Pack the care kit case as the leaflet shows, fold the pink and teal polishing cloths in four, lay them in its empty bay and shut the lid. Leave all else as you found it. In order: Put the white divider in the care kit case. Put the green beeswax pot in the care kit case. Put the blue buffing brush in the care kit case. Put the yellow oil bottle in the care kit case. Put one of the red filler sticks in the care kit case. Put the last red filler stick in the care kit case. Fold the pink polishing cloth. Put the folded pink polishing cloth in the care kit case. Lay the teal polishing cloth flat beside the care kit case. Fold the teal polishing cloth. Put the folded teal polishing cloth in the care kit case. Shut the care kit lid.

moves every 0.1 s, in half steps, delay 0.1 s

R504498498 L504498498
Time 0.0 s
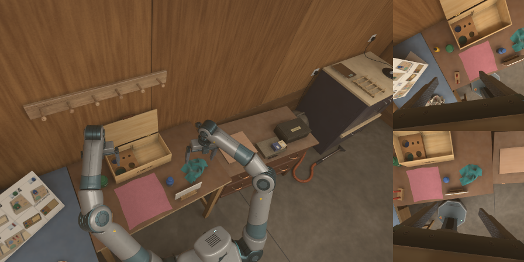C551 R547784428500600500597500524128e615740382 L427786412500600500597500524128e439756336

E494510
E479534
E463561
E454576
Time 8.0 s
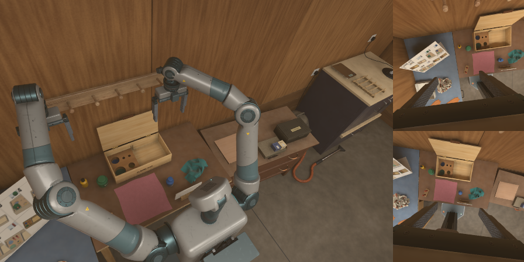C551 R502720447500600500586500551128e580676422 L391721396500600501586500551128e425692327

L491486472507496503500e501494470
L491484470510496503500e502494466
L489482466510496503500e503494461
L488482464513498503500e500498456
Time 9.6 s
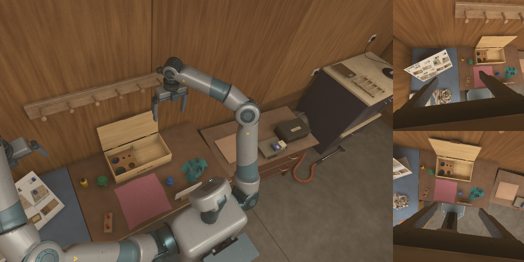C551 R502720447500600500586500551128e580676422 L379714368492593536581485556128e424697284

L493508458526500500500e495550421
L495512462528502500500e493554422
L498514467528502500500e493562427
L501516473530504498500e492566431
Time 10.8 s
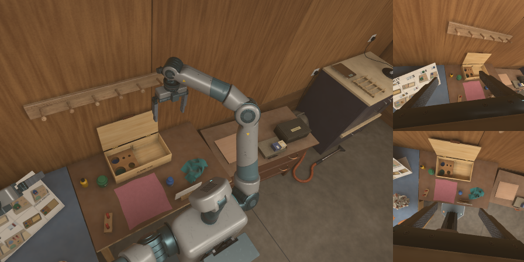C551 R502720447500600500586500551128e580676422 L377730357502567575584459534128e416735252

L541616557503528487500e447616534
L548604562501524486500e448602548
L549594563498518480500e450592555
L548586562492514475500e454582563
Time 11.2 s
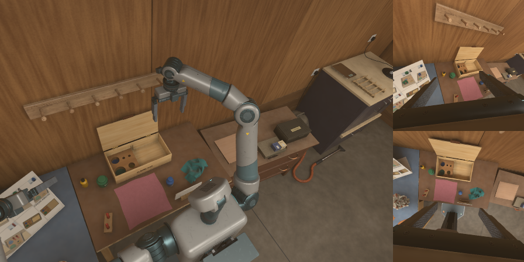C551 R502720447500600500586500551128e580676422 L382750366519563575585451519128e407755256

L546578563489510473500e455574571
Re494500501 L549570566484508472500e457562578
L556562571483508476500e459554582
Re493504502 L563552575481510479500e461540592
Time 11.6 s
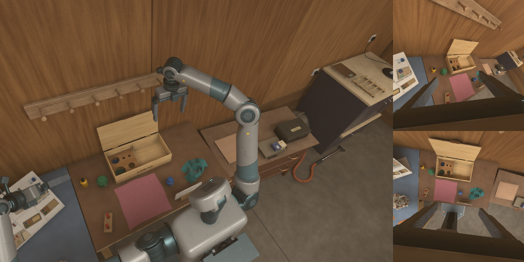C551 R502720447500600500586500551128e581676422 L389763376532563571579441516128e400767267

L572546579478512482500e461528602
L572538577477512487500e467516597
L576532572478512490500e472506598
L577526567477512494500e476498596
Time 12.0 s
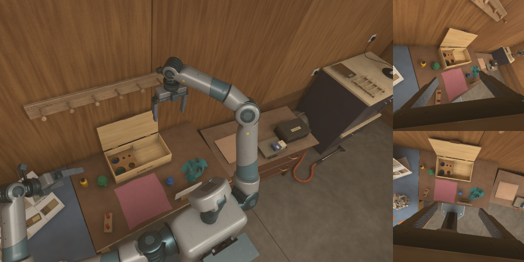C551 R502720447500600500586500551128e581676422 L400774391545566559572433520128e394773282

L576520562476512498500e479488599
L576516559476510501500e483480597
Re495502503 L574512555475510505500e488470594
L572510551475508508500e494460590
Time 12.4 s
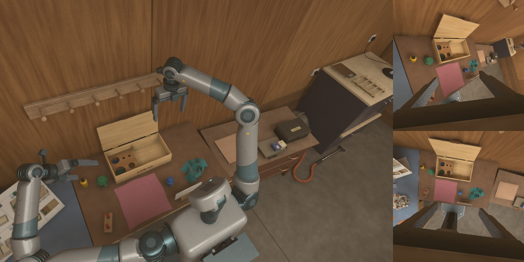C551 R502720447500600500586500551128e581676422 L413778402551573546572435524128e391771299

L567506544476506511500e497454586
L562504538476506514500e501452581
L557500534477504515500e504450581
L553500530478502518500e508446576
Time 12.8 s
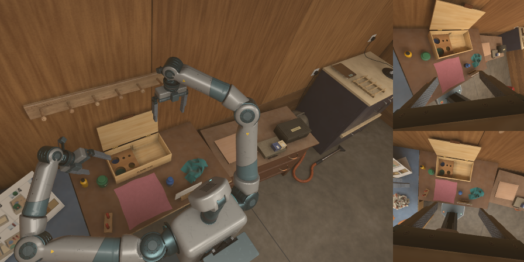C551 R502720447500600500586500551128e580677422 L424780410548582532576443531128e390764313

L547498525479502519500e511442569
L543498520481500520500e515440561
L536494516482498522500e517438558
L531494512482498522500e520438552
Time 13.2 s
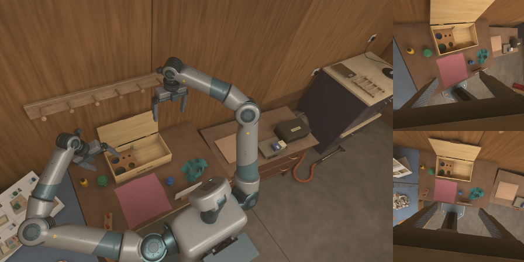C551 R502720447500600500586500551128e581676422 L432780415539590520582456536128e391754325

L525492510484496523500e521442550
L522494508485496521500e523442545
L519492505487496523500e522446539
L515492504488494521500e523446535
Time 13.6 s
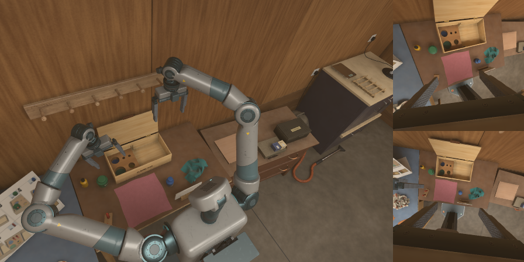C551 R502720447500600500586500551128e580676422 L436780417527596512586471542128e395744333

L512490502489494520500e524446530
L509488502492494519500e523452526
L507488501492494519500e522456523
L506490499493494518500e521462522
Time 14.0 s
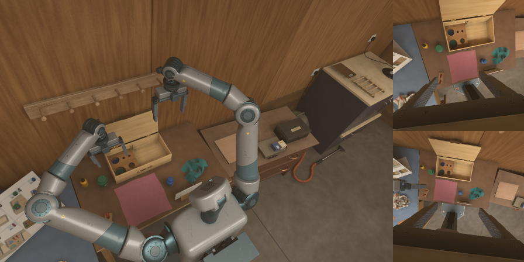C551 R502720447500600500586500551128e580676422 L438778418515599505587484546128e399734338

L504492498493494515500e519466518
L504490498494496513500e517472517
L503490497497496510500e516476513
L501492498498496509500e512480510
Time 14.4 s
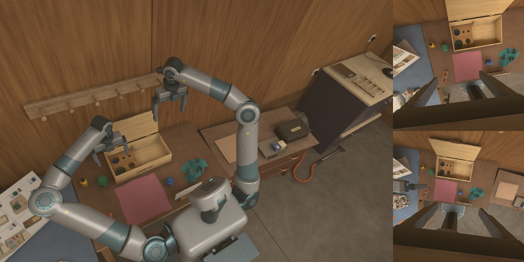C551 R502720447500600500586500551128e580676422 L438777418505600502587495549128e402728341

L501492498498498506500
L503494500498498506500
hold
hold
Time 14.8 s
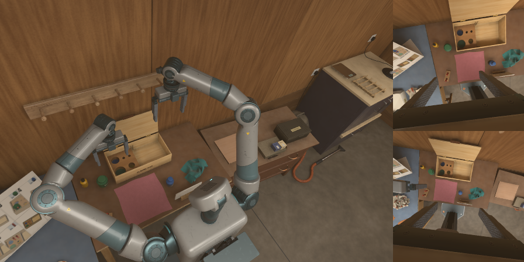C551 R502720447500600500586500551128e580676422 L438776418501600500586499551128e404725342

L504498498
hold
hold
hold
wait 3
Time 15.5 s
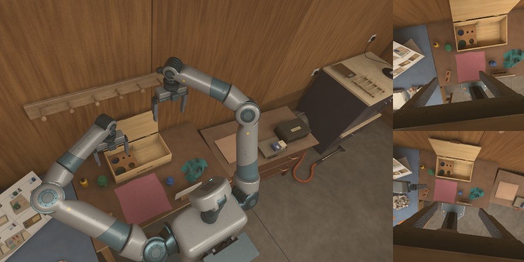C551 R502720447500600500586500551128e580676422 L438776418500600500586500551128e404725342

L506496499
L507496498
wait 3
R512510502e507508516 L513506500500506500460
R520524504500502500500e523512532 L527516501500512500460
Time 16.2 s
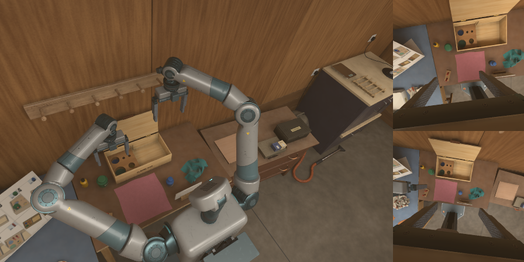C551 R502720447500600500586500551128e580676422 L438776418500600500586500551128e404724342

R540550512500506500500e547516544 L554536503500522500460
R556572517500508500500e567524560 L580556506500532500460
R570594521500510500500e583532565 L602574508500542500460
R578604522499512502500e589544578 L616584509500548500500
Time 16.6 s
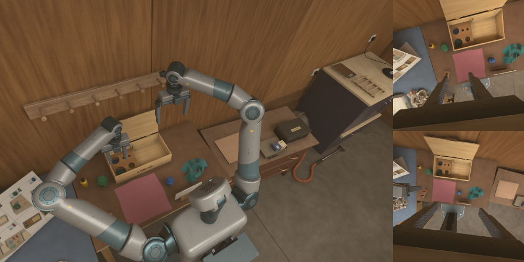C551 R507727448501600500587499549128e588678428 L445781418500600500591500541049e405726345

R579608523499512502500 L623590507500550500500
R579610523500512500500 L626592507500552500500
R578610522500512500500e579556564 L626592507500552500500e537532594
R576610521500512500500 L626592507501552498500e544536601
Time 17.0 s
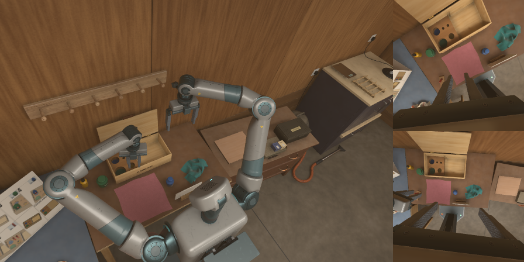C551 R520746453500600500591500542128e604685439 L465797420499600500599501514037e408730358

R578610522500512500500 L626594507500552497500e550540603
R578610522500512500500 L626594507500552497500
R578612522500512500500 L624594506501554498500
R576612521500510500500e571578552 L623592507501554498500
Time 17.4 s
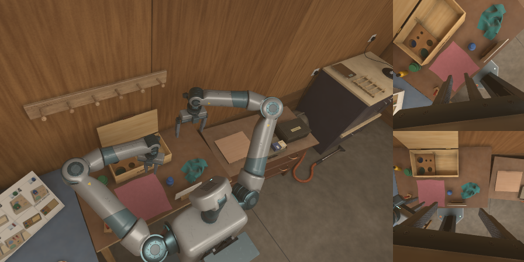C551 R533765457500600500593500536128e617694447 L487813422500600500598500482037e417736376

R576610521500510500500 L623592507501552498500
R576610521500512500500 L623592507500552500500
R576610523500512500500e568592543 L623592507500552500500
R576610521500512500500e568594537 L624592506501552498500
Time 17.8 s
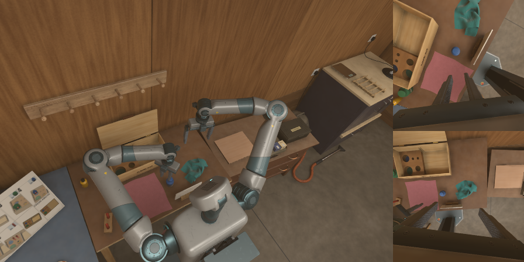C551 R546785461500600500596500529128e630706455 L508829424499600500588500453037e430746394

R576610521500512500500e569604536 L623594504501552498500
R573610521500512500500e568604527 L621592506501552498500
R573610521500512500500e568614524 L613586504501550498500
R573610521501512498500e567612516 L600574504501544498500
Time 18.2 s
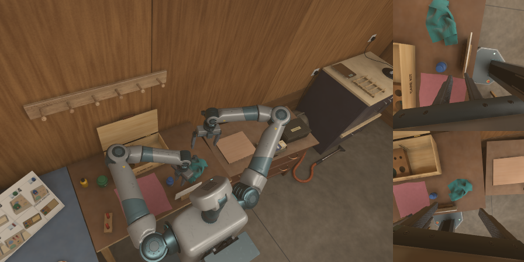C551 R559804466499600500597501522128e643723461 L529846425499600499569500428037e449758409

R576610521501512498500e569606504 L576556502501532498500
R574610519501512498500e568608496 L551538500501522498500
R574610519500512500500 L526520500
R573608521500512500500
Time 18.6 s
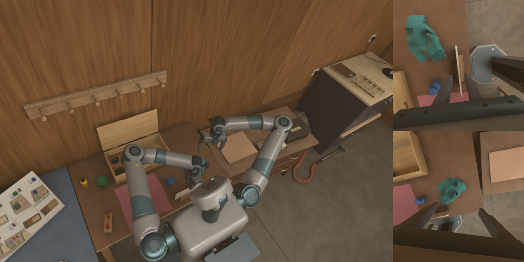C551 R572823470500600500599500516128e655742462 L544857426499600499552500415037e463766415

R570604521500510500500e561584475 L501500498
R564594519501510498500e550572476
R551574513503508500500
R535550508503506500500
